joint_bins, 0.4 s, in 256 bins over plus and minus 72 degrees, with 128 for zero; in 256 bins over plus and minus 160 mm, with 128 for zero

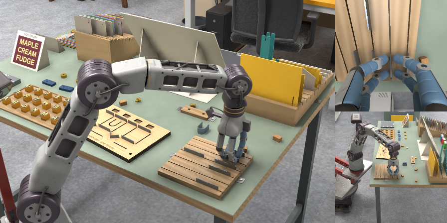R joints 21 24 77 0 80 -47, 853 -211 877, -1 0 -100, 90 44 -1, 9, tips 18 -12 146, 18 12 146, -18 13 147, -18 -13 146. Torso joints 111. Base. Camera 124 -1143 1758, 41 74 -53, 87 -50 -3

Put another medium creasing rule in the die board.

128 128 129 128 127 128 0 128 131 128 128 124 128 128 123 128 128 132 128 128 128 128 128
